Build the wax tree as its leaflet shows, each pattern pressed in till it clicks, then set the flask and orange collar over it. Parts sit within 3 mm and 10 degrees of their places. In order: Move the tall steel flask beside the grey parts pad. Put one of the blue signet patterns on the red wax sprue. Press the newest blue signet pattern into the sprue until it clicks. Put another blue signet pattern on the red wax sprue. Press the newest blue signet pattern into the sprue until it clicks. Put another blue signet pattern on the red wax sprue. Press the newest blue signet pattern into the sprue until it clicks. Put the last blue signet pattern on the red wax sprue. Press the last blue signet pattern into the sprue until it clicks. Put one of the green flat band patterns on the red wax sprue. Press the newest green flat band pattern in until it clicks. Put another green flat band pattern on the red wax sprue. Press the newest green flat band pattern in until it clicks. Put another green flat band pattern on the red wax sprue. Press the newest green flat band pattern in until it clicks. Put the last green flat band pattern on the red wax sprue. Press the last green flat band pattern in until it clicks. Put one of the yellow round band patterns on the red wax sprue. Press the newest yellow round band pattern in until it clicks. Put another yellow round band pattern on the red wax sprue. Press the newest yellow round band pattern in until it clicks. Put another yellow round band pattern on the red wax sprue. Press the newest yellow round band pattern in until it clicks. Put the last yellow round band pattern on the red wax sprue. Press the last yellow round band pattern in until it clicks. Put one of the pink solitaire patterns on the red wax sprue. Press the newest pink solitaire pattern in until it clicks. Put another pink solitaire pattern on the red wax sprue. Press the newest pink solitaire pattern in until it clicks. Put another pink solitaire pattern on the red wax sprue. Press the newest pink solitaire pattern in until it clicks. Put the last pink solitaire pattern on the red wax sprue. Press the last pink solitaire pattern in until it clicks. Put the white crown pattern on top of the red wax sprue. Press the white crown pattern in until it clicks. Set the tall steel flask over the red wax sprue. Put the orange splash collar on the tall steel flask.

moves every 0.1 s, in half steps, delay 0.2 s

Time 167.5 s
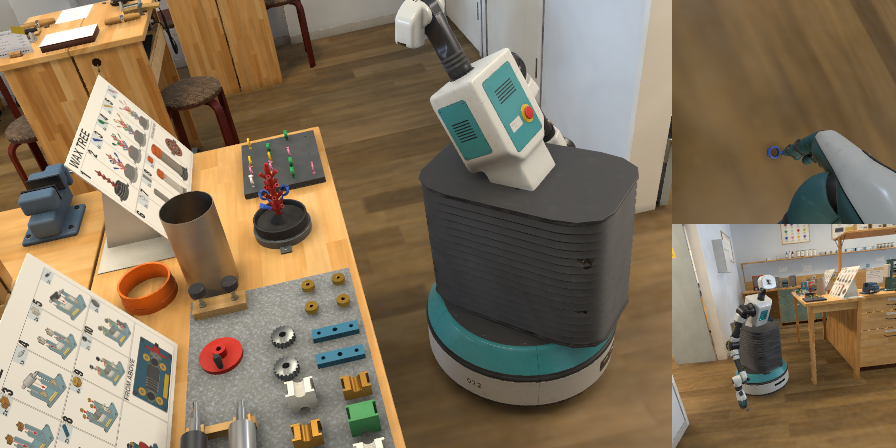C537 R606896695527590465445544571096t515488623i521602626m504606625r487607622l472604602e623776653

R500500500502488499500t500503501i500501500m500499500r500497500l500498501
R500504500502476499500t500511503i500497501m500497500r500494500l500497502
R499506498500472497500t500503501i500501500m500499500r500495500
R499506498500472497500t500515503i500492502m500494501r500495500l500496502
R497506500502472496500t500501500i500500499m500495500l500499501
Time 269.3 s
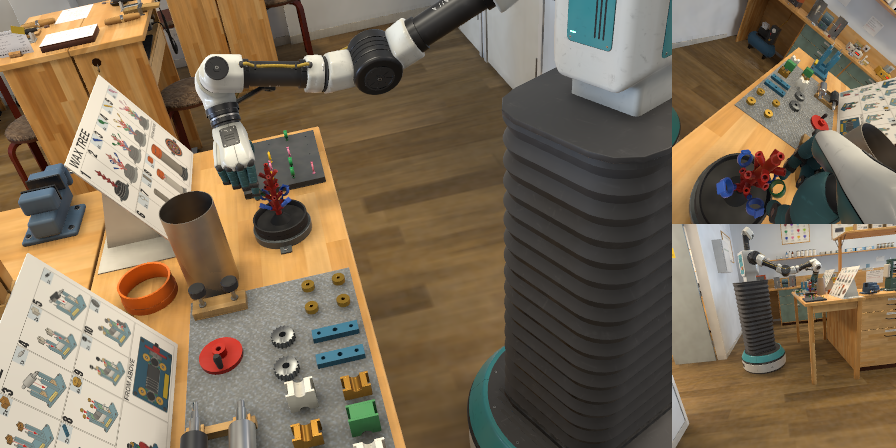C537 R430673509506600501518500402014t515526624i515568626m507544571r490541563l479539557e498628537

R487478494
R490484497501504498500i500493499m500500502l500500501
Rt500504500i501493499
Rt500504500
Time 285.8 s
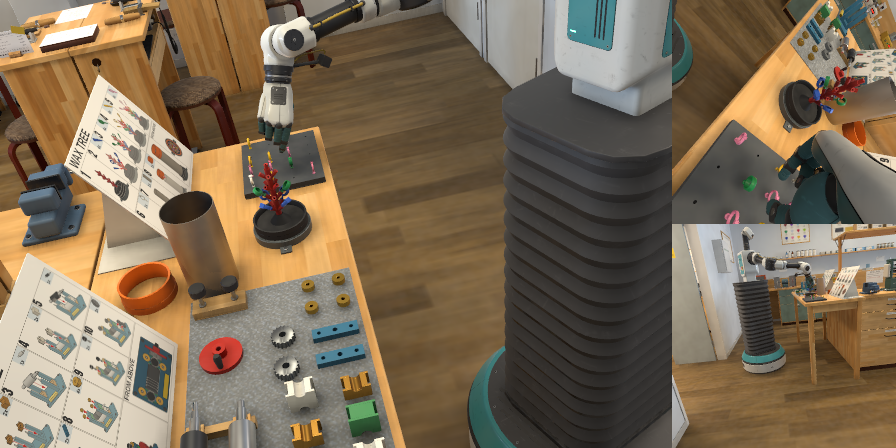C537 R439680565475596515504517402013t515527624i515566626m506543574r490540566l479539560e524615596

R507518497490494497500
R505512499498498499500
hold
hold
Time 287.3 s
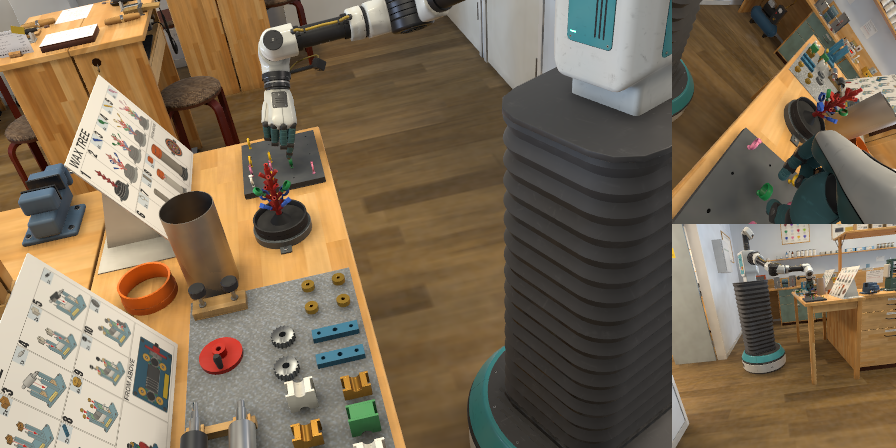C537 R441688565483599497514500401013t515527624i515566626m506543574r490540566l479539560e520624587

R503516499t500505499i501494498l500500499
R503508499t500502501i500499500l501500500
R503502499t500506499i500493498m500500499l500500499
Rt501513496i502486496m500500497r500500497l500501498
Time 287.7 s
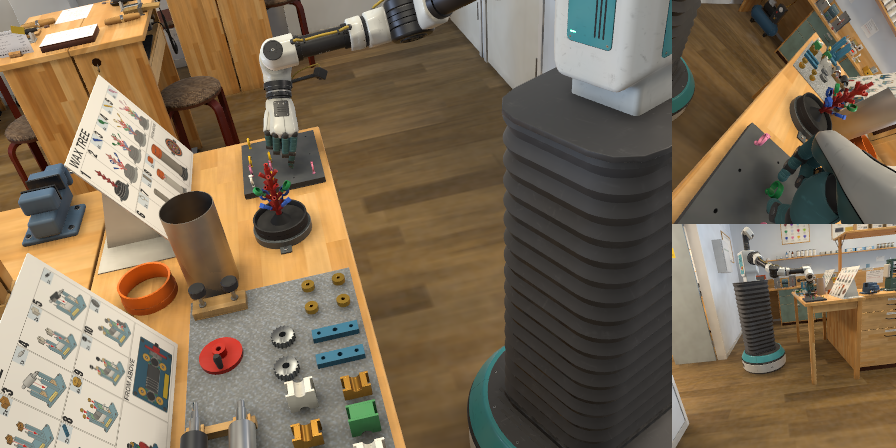C537 R441692565483599497514500401009t516529624i516563625m506543574r490540566l479539559e520627585

Rt500502500i500499500m500501500r499500500l500501500
Rt500505499i500496499m500500499r500500499l500500499
Rt500506499i500495499m500500497r500500497l500500498
Rt500505499i500497499r500500497
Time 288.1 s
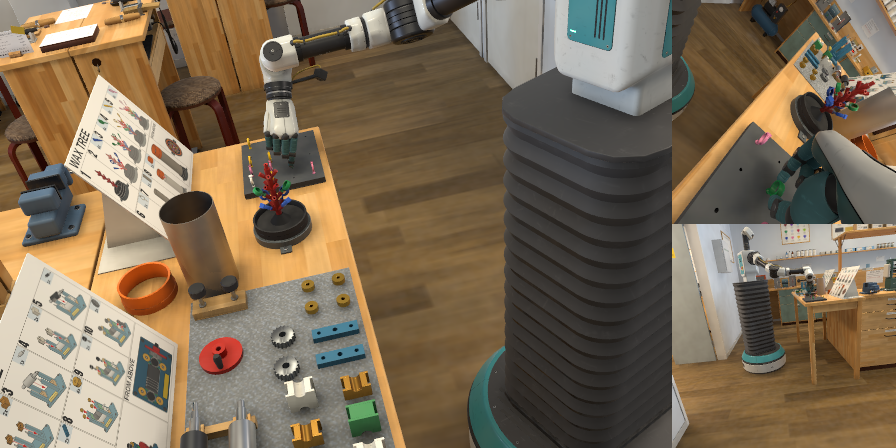C537 R441692565483599497514500401007t515531624i516562625m506544572r490540564l479540558e520627585

Ri500496499m500500497r500500497l501501498
Ri500497499m500500497r500501498l501501498
Rt500503499r500501498l500501498
hold
hold
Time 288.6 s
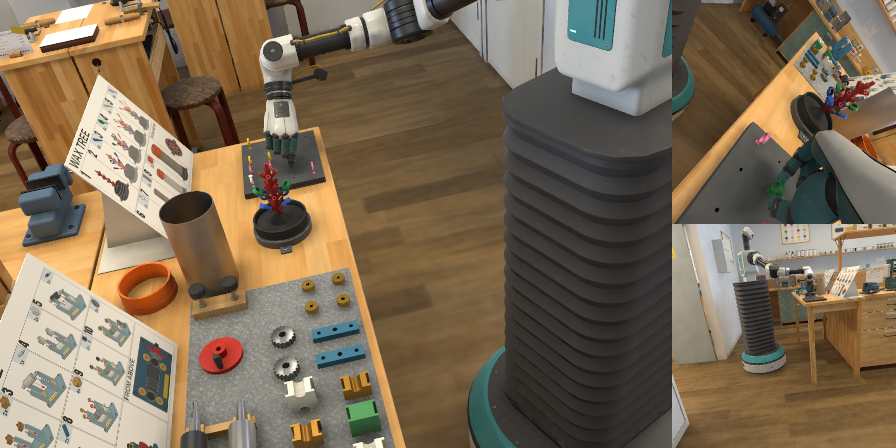C537 R441692565483599498514500401006t515531624i515562625m506544567r490541560l479541554e520627585

Ri500498500
hold
R504496498m500500501
R504494498
R503486499
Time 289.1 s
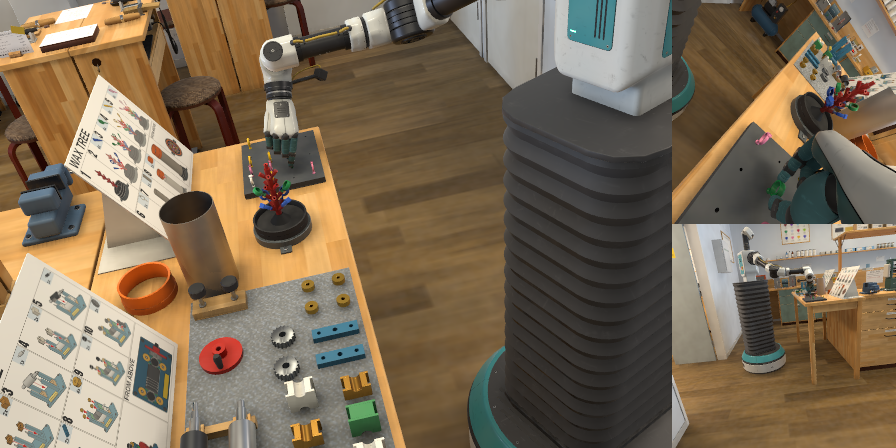C537 R441692565483599498514500401007t515531624i515562625m506544567r490541560l478541554e520627585

R503476499
R501466498500502500500t501503500i501496499r500500501l501499501
R502458497501508498500
R500460493502520492500
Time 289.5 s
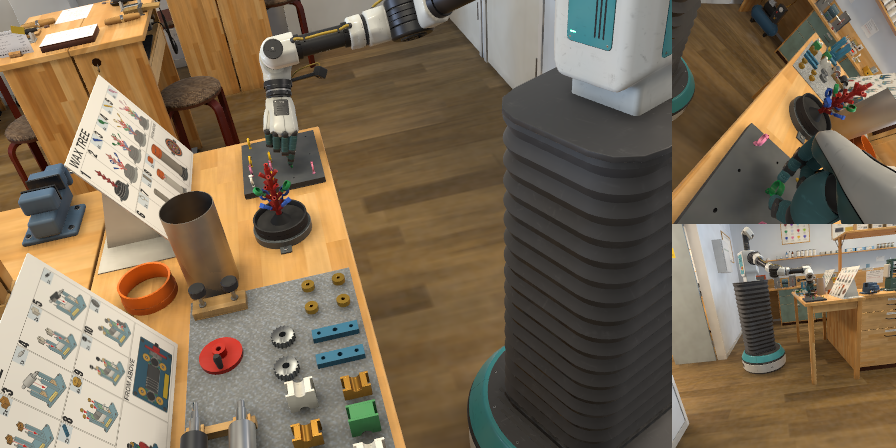C537 R441690565483599498514500401006t515532624i515562625m506544568r490541560l478541554e520626586

R498472487507536485500
R495486478507552481500i500496499
R492492474505560480500
R491492469501564479500
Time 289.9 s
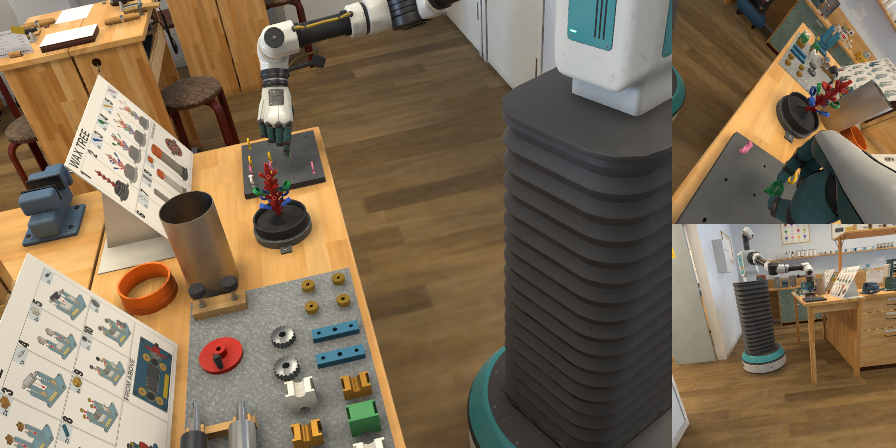C537 R441684564489599502500502400006t516532624i516562625m506544568r490541561l479540555e521622590

R489490463497566482500t500504499
R489488456492564486500
R491486453487564487500
R492482448482562487500
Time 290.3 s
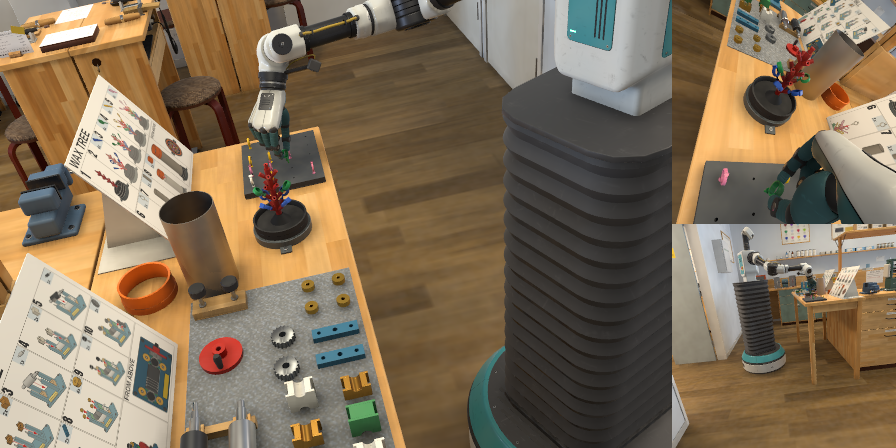C537 R439682558505600504457506410006t516532624i515562625m506544568r490541561l479540555e523623591

R491478445478560487500
R491474441474558489500
R496472437469556489500
R499468436467552489500
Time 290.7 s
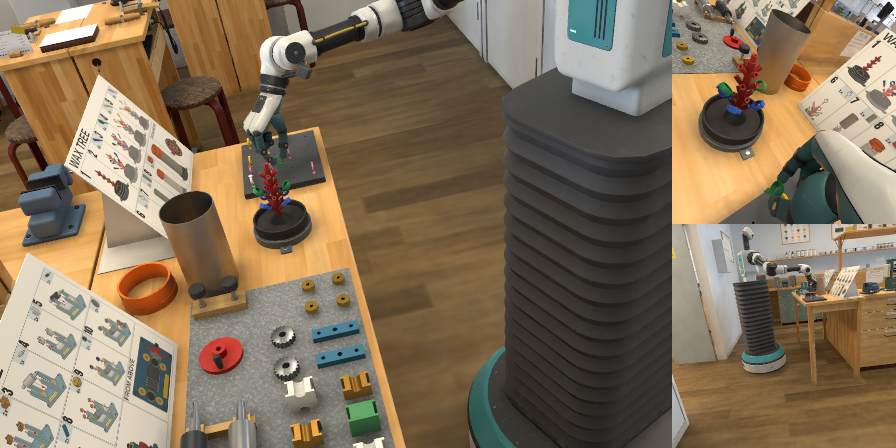C537 R437679547514598488423503436006t515532624i515562625m506544568r490541561l479540555e525624592

R500464434462548489500
R502466438464540490500
R505470445468532490500
R507482457476522493500
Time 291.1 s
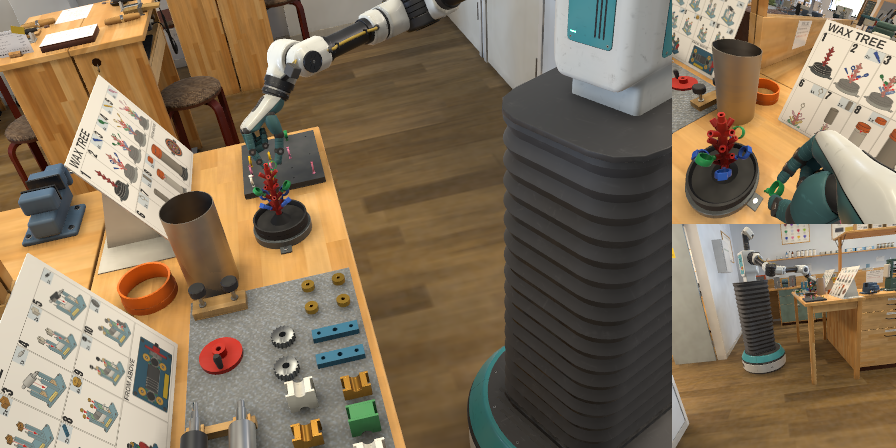C537 R436673533512591461405499469006t515532624i515562625m506544568r490541561l479540555e527624593

R505494468486512496500
R504504481494504499500
R503502490
hold
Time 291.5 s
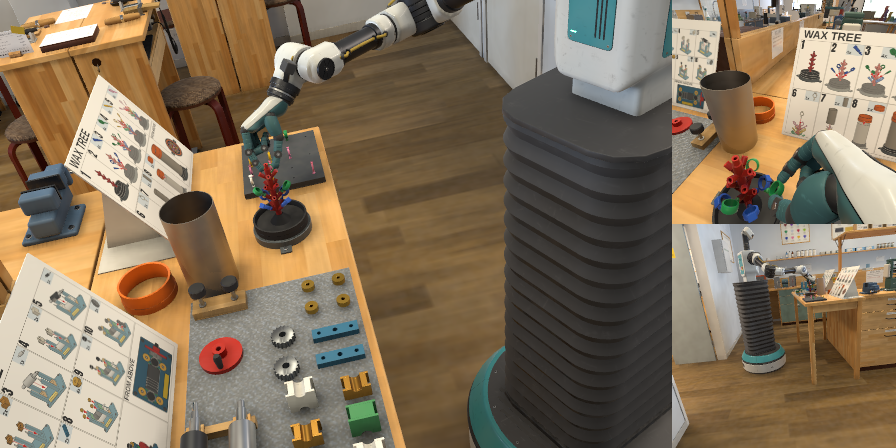C537 R436670523508582444401500486006t515532624i515562625m506544568r490541561l479540555e529629592

hold
hold
R501498498
hold
R499500497499498497500
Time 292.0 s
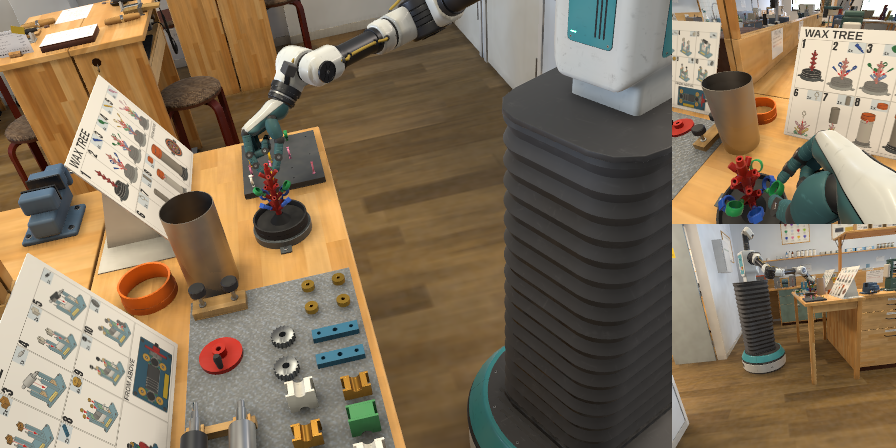C537 R436670523508582443401500486006t515532624i515562625m506544568r490541561l479540555e529629592

R500502496499496495500
R502504492
R503504490
R503504490
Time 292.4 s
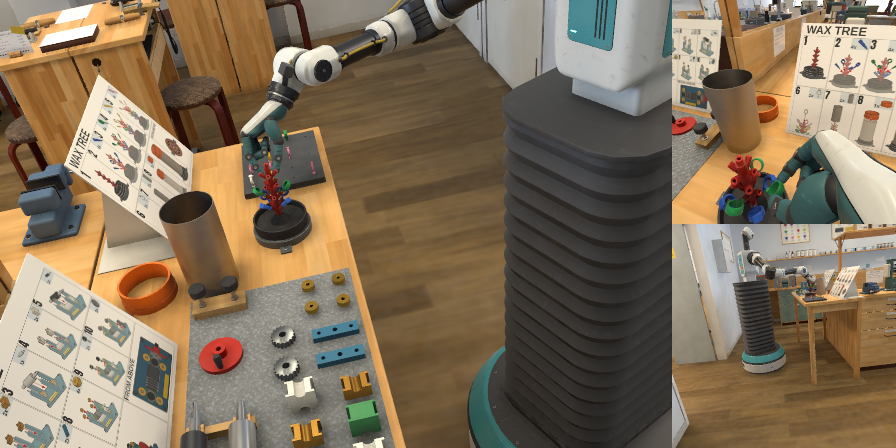C537 R436671522511581443401502484006t515532624i515562625m506544568r490541561l479540555e528630590

R503504490
R502504492
R502502492
hold
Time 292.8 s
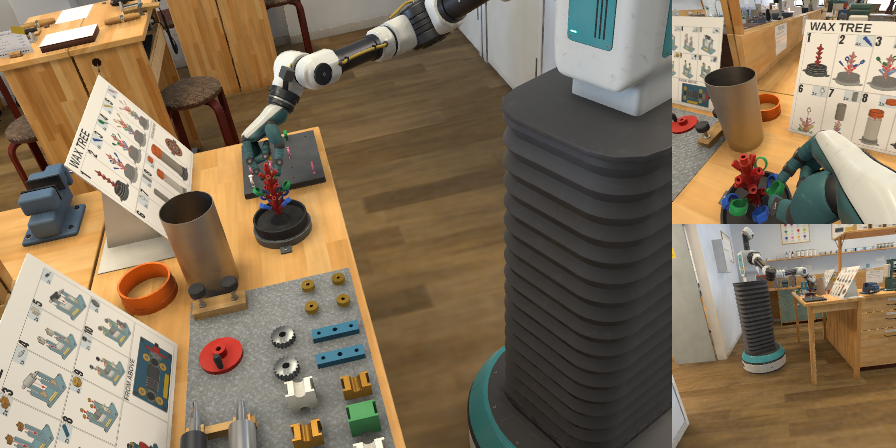C537 R437672521511581443401502484006t515532624i515562625m506544568r490541561l479540555e529633588

hold
hold
R502500497t501507498i501492498
R503502495m500500499r500501499l500500499
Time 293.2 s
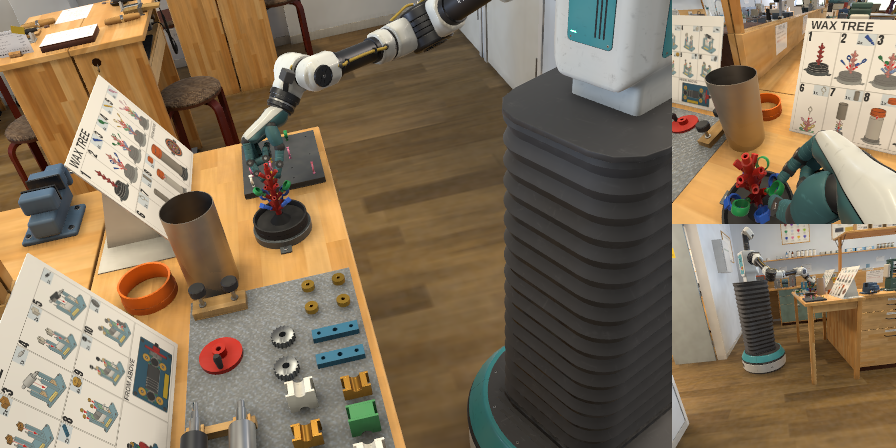C537 R437673520511581443401502484006t515532624i515562625m506544568r490541561l479540555e529634587

Rt500502499i500498499r500500499
R502498497t500498500i500502500m500500501r500499500l500500501
Rt500496500i500504500m500500501r500500501l500500501
Rt500496500i500504500
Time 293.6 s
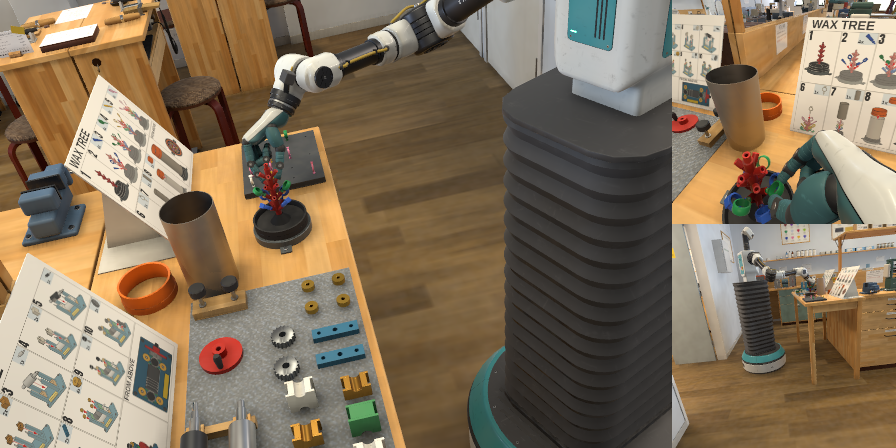C537 R437673520511581443401502484006t515532624i515561625m506544567r490541560l479540554e529635587

hold
Rt500498500i500502500m500500502r500500502l500500502
Rr500499503
R501496498i500501500m500500502
R501490505m500500502r500500502l500500502
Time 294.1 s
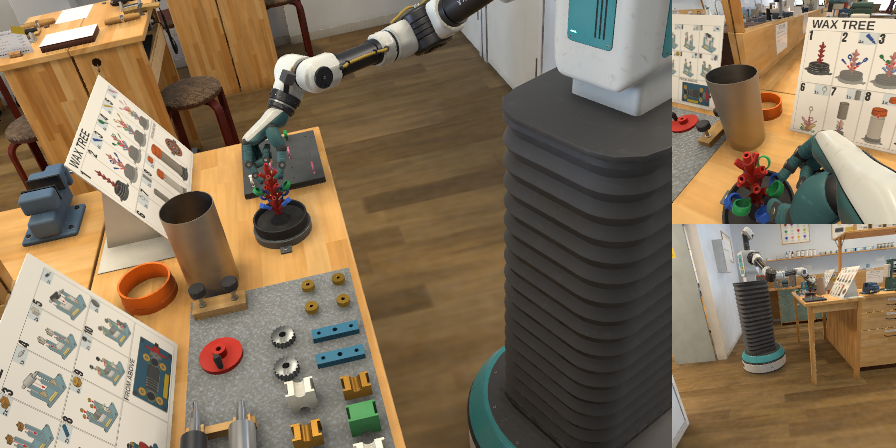C537 R437673520511581443401502484012t515527624i516566625m507544568r491541561l479540556e529635587

R502482513501502503500t500504500i500497500m500500504r499500503l501499502
R501480514502504504500
R501486510r500500501
R502492504t500503500i500497500
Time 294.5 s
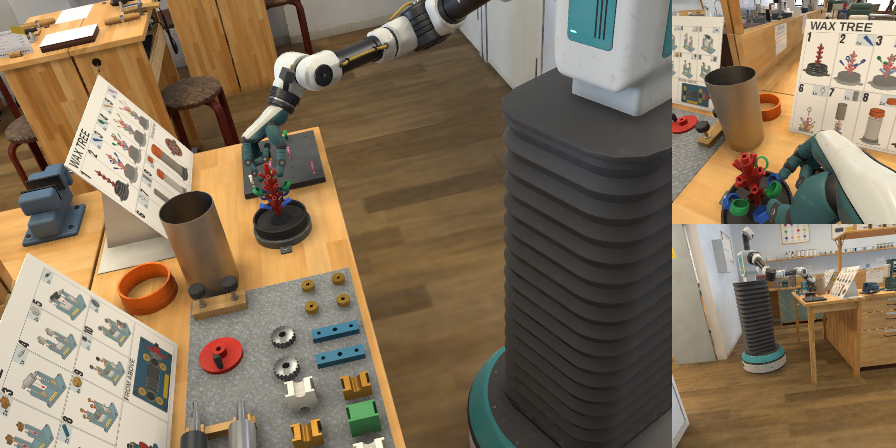C537 R436672522510582443401501485011t515529624i516565625m507543573r490540566l479539559e529631590

Ri500497500
R502498497t500503500i500496500
Rt500503500i500496500
R502498497t499503500i500496500
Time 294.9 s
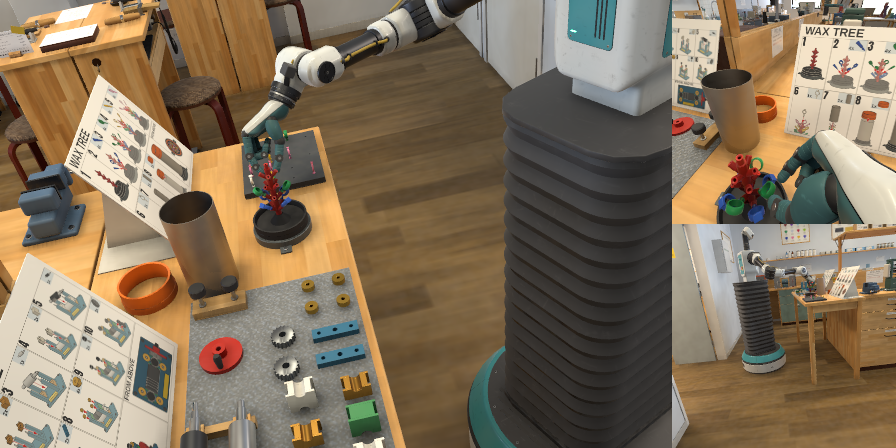C537 R436671523509582443401501486006t515532624i516562625m507543574r490540566l479539559e529630591

R502500497t499503500i500496500
R501502494t500503500i501496500
R502504492t500503500i500496500
R503506488t500501500i500496500
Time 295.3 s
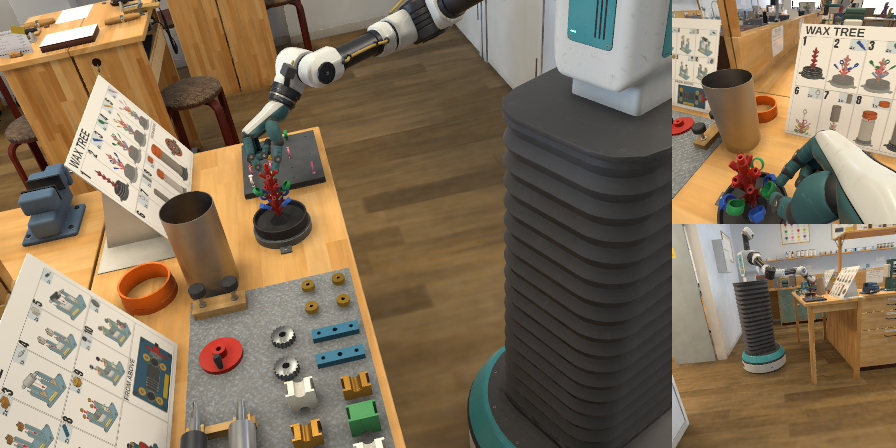C537 R437671522509582443401501485000t515535624i516558625m507543574r490540566l479539559e529631591

R504506486t500498500i500496500
R506508487t500502499i500497499
R507510485500500500500t501508498i501494497m500500499r500500498l500500499
Rt502512497i502490496m500500497r500500497l500500497
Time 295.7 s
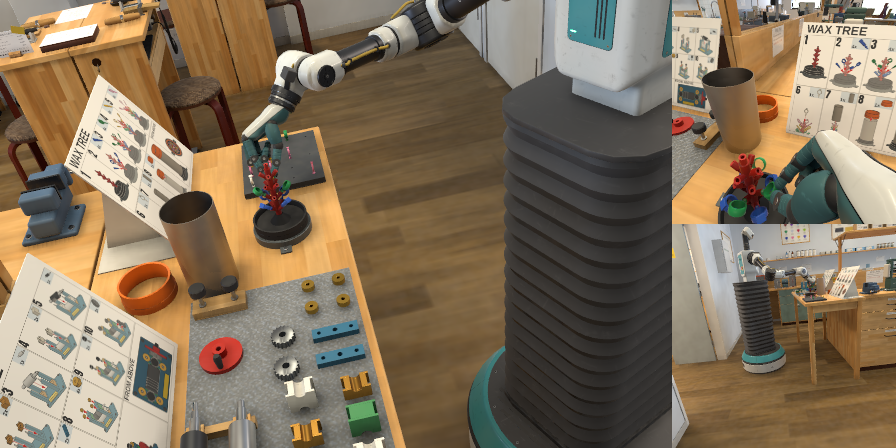C537 R436672521508582444401500486000t515537624i516553626m507543574r490540566l479539559e529634589

hold
Rm500500497r500500497l501501497
Rm500500497r500500497
Rm500500497l501501498
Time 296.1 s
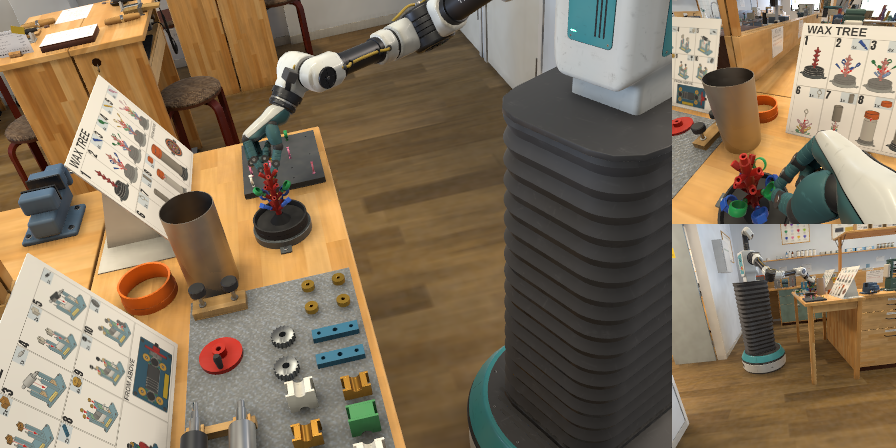C537 R436672521508582444401500486000t515540624i517553625m507543571r490540563l479539557e530635588

R504504493t502513495i503486494m500500497r500500497l500500498
R503494502t502514495i503485494r499501498l499501499
R503482511t501511496i501488495r499501499l500501500
R502472515t500501499i498497498m500500503r500500502l500500502
